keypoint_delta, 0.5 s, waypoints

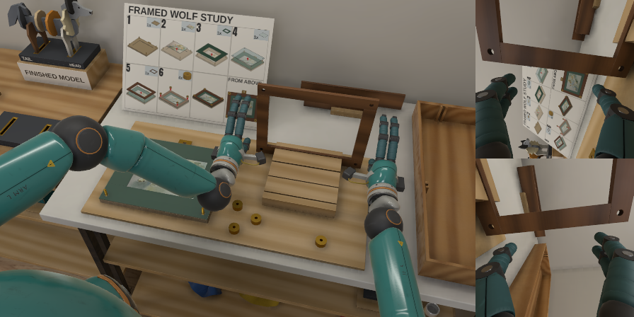R 317 714 715, 20 2 98, 6 -100 1, 120, tips 0 -69 145, 12 68 146, -12 68 147. L 5 712 794, 28 0 96, 7 100 -2, 120, tips 0 69 145, 12 -68 147, -12 -68 147. Base. Camera 1636, -1 73 69, 100 2 0

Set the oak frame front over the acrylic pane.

R484497519501496500501505500t500501500i500499500m500500499 L522501510500504499500495500t500500500i500500500m500499500 B500500500
